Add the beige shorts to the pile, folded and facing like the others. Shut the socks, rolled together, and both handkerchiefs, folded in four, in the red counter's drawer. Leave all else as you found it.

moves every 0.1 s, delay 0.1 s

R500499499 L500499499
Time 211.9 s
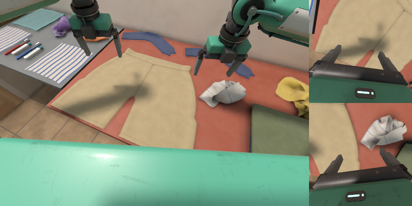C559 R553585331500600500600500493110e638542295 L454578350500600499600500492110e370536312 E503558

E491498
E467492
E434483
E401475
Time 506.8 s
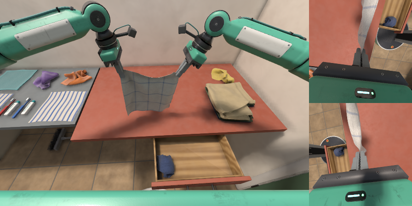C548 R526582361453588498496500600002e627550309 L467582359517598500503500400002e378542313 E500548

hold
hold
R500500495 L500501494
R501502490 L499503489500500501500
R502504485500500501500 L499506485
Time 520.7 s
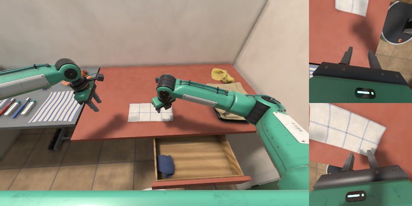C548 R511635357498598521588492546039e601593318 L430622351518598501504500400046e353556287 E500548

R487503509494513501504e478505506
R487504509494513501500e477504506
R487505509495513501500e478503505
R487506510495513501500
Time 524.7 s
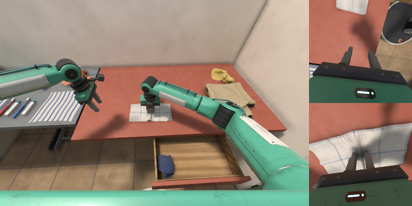C548 R495656369500600500600500500023e576603321 L431622351518598501504500400046e353556288 E500548

R502502499500500500497
hold
R502502499499500499494
R502502499499500499494
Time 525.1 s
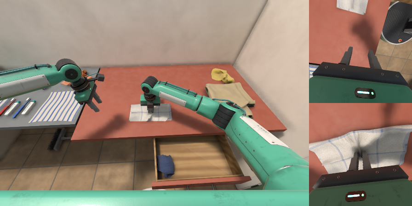C548 R495656369500600500600500500012e576603321 L431622351518598501504500400046e353556288 E500548

R502502498500500500500
hold
hold
hold
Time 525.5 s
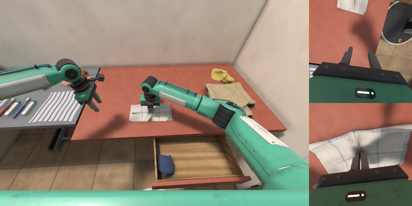C548 R495656369500600500600500500004e576603321 L431622351518598501504500400046e353556288 E500548

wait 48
R502503499500501500508
hold
R502502498500500499500
hold
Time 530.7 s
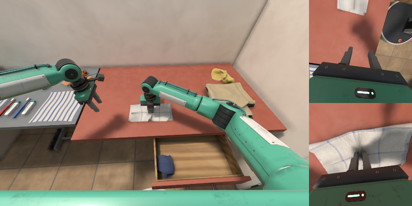C548 R495656369499600500600501499012e576603321 L431622351518598501504500400046e353556288 E500548

R501502499500500500512
hold
hold
hold
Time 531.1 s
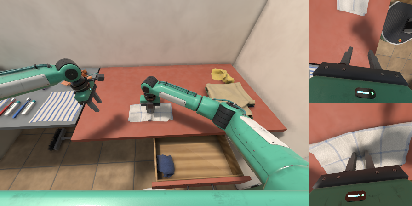C548 R495656369500600500600500499024e576603321 L431622351518598501504500400046e353556288 E500548

R501502499499500500511
hold
hold
hold
R501502498500500500510
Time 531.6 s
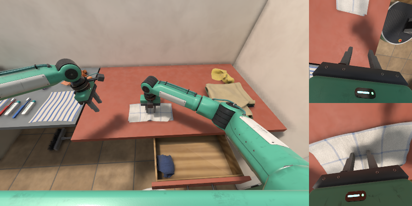C548 R495656369500600500600500499034e575603321 L431622351518598501504500400046e353556288 E500548

hold
hold
hold
R501502499500500499504
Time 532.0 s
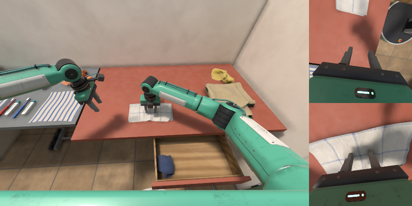C548 R495656369500600500600500499044e576603321 L431622351518598501504500400046e353556288 E500548

hold
R501502499500500500500
hold
R501498498
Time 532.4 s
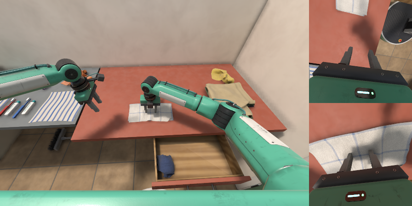C548 R495656369500600500600500500047e575603321 L431622351518598501504500400046e353556288 E500548

R501492498e500493504
R503483499e502490505
R507474500
R508478499
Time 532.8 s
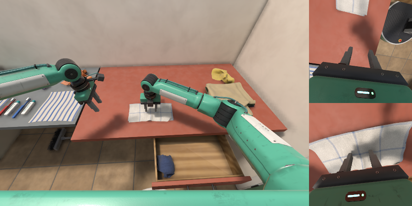C548 R496651369500600500600500499048e577601322 L431622350518598501504500400046e353556287 E500548

R505489499
R501497499 L501500499
hold
hold
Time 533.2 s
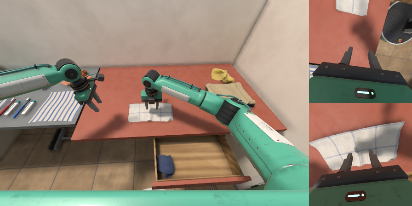C548 R497647369500600500600500499048e578599323 L431622351518598501504500400046e353556288 E500548

hold
R505499499
R511499499
R516500500500500501500
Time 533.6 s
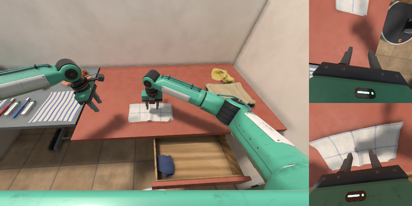C548 R498647369500600500600500500048e579599322 L431622350518598501504500400046e353556288 E500548

R520500500
R525499500500500502500
R528499500500500502500
R529500500500500502500
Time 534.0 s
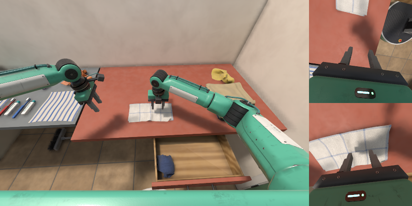C548 R508647369498600500600502499048e586600320 L431622350518598501504500400046e353556288 E500548

R527500500500500502500
R527500500
R526501500500500501500e519498494
R526506500e519499493
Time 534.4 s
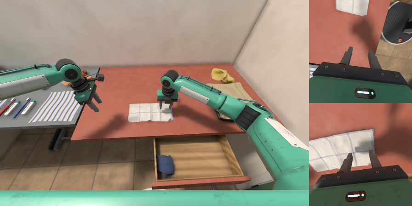C548 R519647370496600500600504500048e597600317 L431622350518598501504500400046e353556288 E500548

R525511501500500501500e517502491
R518515500e510505493
R508515499
R503513499
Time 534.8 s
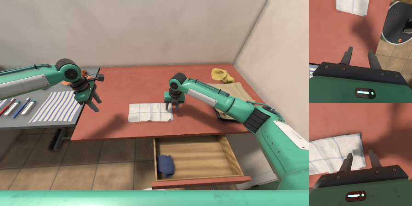C548 R527653370495600500600505500048e604601313 L431622351518598501504500400046e353556288 E500548

R501510499
R500505499
R500502499500500500487
R497502499
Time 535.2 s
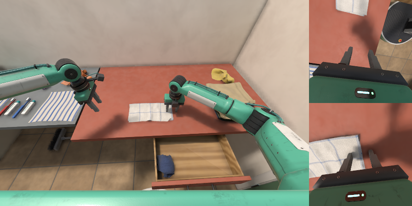C548 R528656370495600500600505500048e604602312 L431621351518598501504500400046e353556288 E500548

R494502499500500501476
R491502498
R493502498499500501490
R493502498
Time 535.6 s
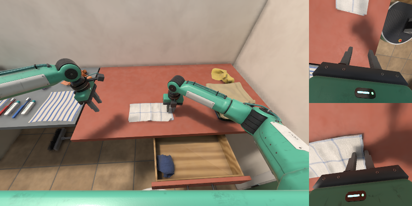C548 R526656370495600500600505499023e603602313 L431622351518598501504500400046e353556288 E500548

R494502499500500500493
R494502499500500500493
R495502498
R497502498500500500495
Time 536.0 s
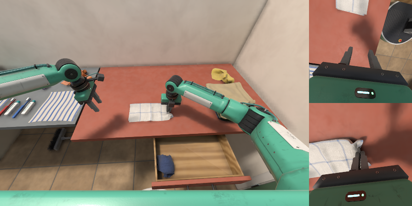C548 R523656370495600500600505499003e600603314 L431621351518598501504500400046e353556288 E500548

hold
hold
R500499499
R500494499
R500488499
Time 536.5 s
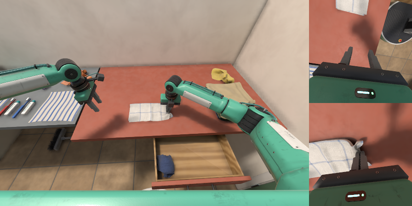C548 R522655370495600500600505499002e600603314 L431621351518598501504500400046e353556288 E500548

R500482499
R500478499
R499474499
R499473499
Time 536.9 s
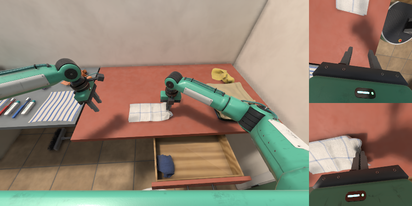C548 R522649370495600500600505499002e600600315 L431621350518598501504500400046e353556288 E500548

R499473499
R499477498500499500500e499487506
R500481499
R501486499
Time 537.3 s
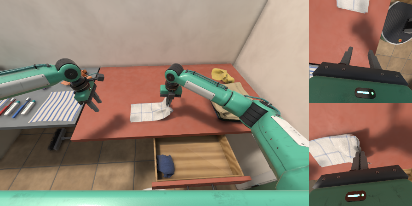C548 R521638370495600500600505500002e600596317 L431622350518598501504500400046e353556288 E500548

R500490499
R500494500
hold
R501499499
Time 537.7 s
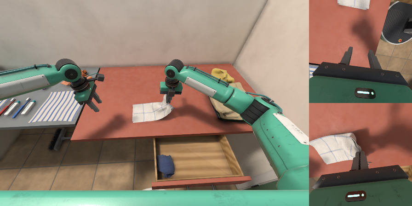C548 R521634370495600500600505500002e600594318 L431622350518598501504500400046e353556288 E500548

hold
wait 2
R501495499
R501489499
R501483499
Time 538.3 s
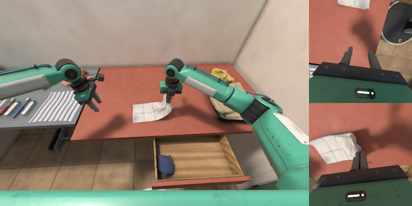C548 R521633370495600500600505500002e600593318 L431622350518598501504500400046e353556288 E500548

R501478498500500499500
R501473498
R501469498500499499500e499478508
R501469497e502472508
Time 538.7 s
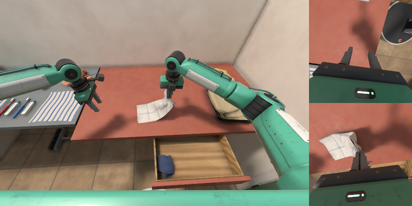C548 R521623370496600500600504500002e600590320 L431622350518598501504500400046e353556288 E500548

R502470497500500499500e503470507
R502472497e503470506
R501472497500500499500e501474505
R501474496e501475504
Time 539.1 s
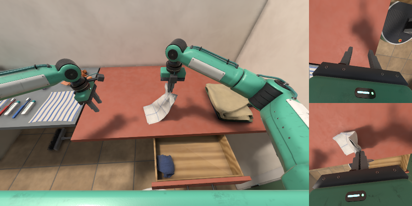C548 R521611369498600500600502501002e602577323 L431622350518598501504500400046e353556288 E500548

R501477496e501476503
R502478496500499499500e501479502
R502480495e500479502
R502484495500500499500e500483501
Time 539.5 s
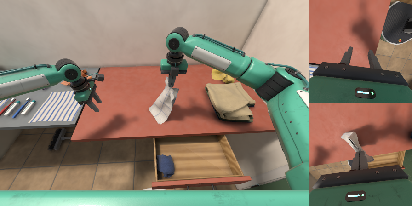C548 R521601367499600500600501502002e602566324 L431622350518598501504500400046e353556288 E500548

R502486495e502483500
R504488493500500499500e503488499
R506489491e505493498
R509488489e508489496 Le501498502
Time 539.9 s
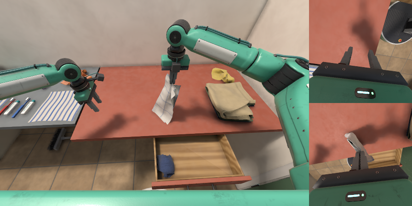C548 R522595365500600500600500502002e604559324 L431621350518598501504500400046e353557287 E500548

R512491486e512484494
R514490484500499499500e514488493
R516490482e515493492
R519491480
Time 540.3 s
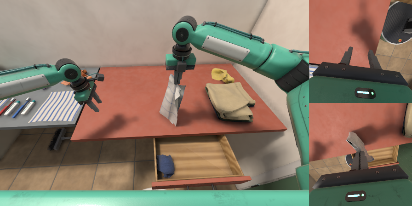C548 R526592360501600500600499502002e609554321 L431622350518598501504500400046e353556288 E500548

R520493479
R521492478e521488486
R522493477499500499500e522482484
R522494477
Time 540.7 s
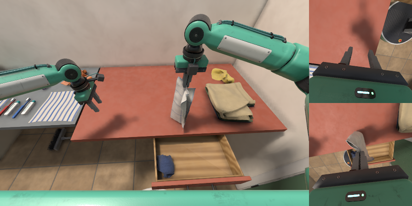C548 R536588350502600500600498503002e618551315 L431622350518598501504500400046e353556287 E500548

R521495477500499499500
R521496478
R520497479
R519498479
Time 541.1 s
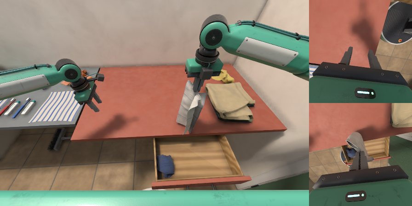C548 R545587341503600500600497504002e627548308 L431622351518598501504500400046e353556288 E500548

R517499480500500499500
R517501479
R517502478499500499500
R518503477499500499500
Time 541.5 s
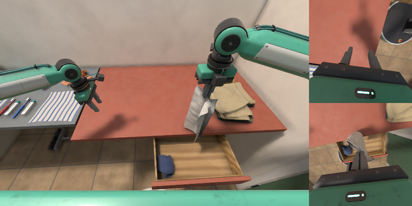C548 R552587333504600501600496504002e635549301 L431622351518598501504500400046e353556288 E500548

R518504477
R518505477500500499500
R518507478
R517508479500500499500
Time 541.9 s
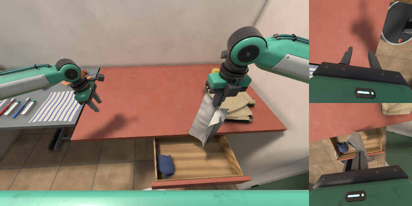C548 R559589323505600500600495504002e642551293 L431622351518598501504500400046e353556288 E500548

R516508480
R515509481500500499500
R513510483
R512510486500500499500
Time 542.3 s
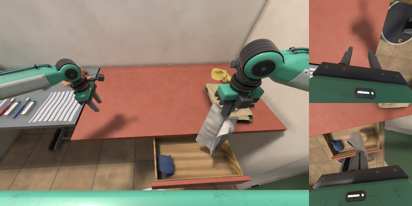C548 R566593315506600500600494504002e648553284 L431622351518598501504500400046e353556288 E500548

R510511489
R508514491
R507517492e505503489
R507520494
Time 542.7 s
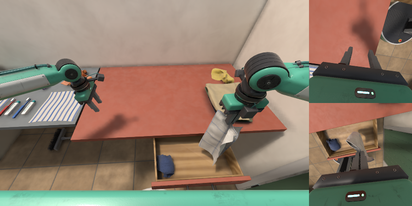C548 R569598311507600500600493504002e652555277 L431622351518598501504500400046e353556288 E500548

R506522494
R505522495
R503519497
R502515498
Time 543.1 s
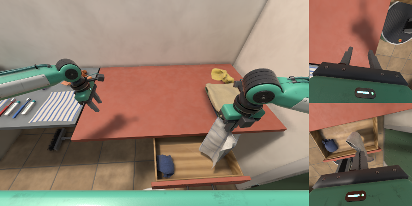C548 R572609309507600500600493504002e654558273 L431622351518598501504500400046e353556288 E500548

R501510499
R501504499
hold
hold
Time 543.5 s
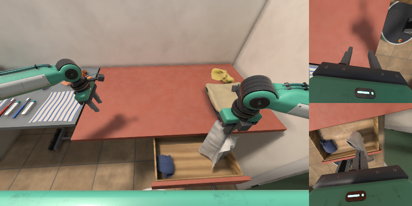C548 R573613309507600500600493504002e654560272 L431622351518598501504500400046e353556288 E500548

hold
hold
hold
R499500499
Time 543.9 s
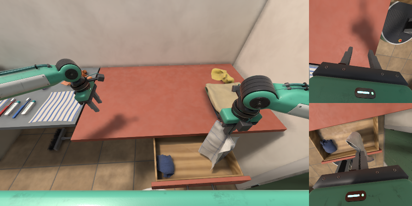C548 R573613309507600500600493504002e655560272 L431622351518598501504500400046e353556288 E500548

hold
R499499499
hold
hold
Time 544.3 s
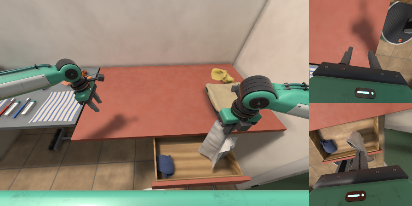C548 R572613309507600500600493504002e654560272 L431622351518598501504500400046e353556288 E500548

hold
hold
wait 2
R501502501500500499500
R503506502500500497500
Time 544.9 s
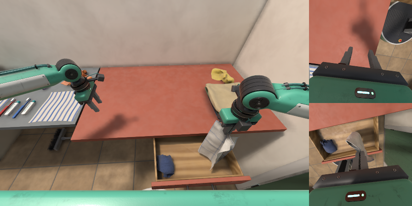C548 R572613309507600500600493504002e654560272 L431622351518598501504500400046e353556288 E500548

R504509504500500496500
R503511505500500496500
R500512503501500496500
R497513501501500495500
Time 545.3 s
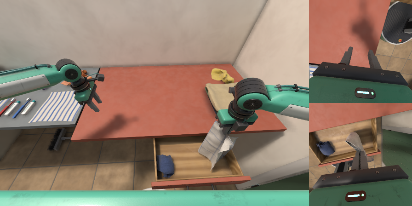C548 R574617311511599500599489504002e653561275 L431622351518598501504500400046e353556288 E500548

R491513499500500495500
R486512499500500495500 L500499499
R483511499501500496500
R483511498501500496500
